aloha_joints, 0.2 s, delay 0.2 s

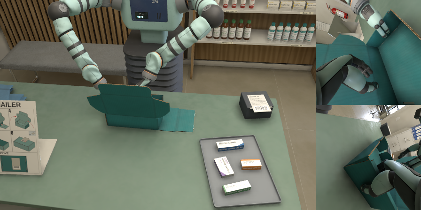R joints 95 46 -129 96 47 7 13, 476 -114 33, 31 0 -95, -1 100 0, 6, tips 12 28 103, 17 46 105, 3 49 104. L joints 98 40 -110 100 52 -38 54, 527 45 113, 36 21 -91, -46 89 3, 22, tips 13 -21 104, 18 -55 105, 4 -56 105. Torso joints 317. Base. Camera 1462 311 967, -73 -15 -67, -17 98 -4
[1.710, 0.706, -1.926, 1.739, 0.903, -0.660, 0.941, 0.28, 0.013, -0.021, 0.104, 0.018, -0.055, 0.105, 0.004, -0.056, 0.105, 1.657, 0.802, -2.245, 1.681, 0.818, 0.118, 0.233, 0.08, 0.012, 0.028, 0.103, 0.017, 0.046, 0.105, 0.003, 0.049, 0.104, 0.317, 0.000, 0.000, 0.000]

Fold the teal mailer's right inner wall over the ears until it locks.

[1.900, 0.499, -2.160, 1.524, 1.377, -0.205, 0.424, 0.25, 0.012, -0.023, 0.105, 0.018, -0.055, 0.105, 0.004, -0.056, 0.105, 1.655, 0.799, -2.247, 1.677, 0.816, 0.121, 0.232, 0.00, 0.013, 0.036, 0.101, 0.018, 0.038, 0.103, 0.003, 0.047, 0.104, 0.316, 0.000, 0.000, 0.000]
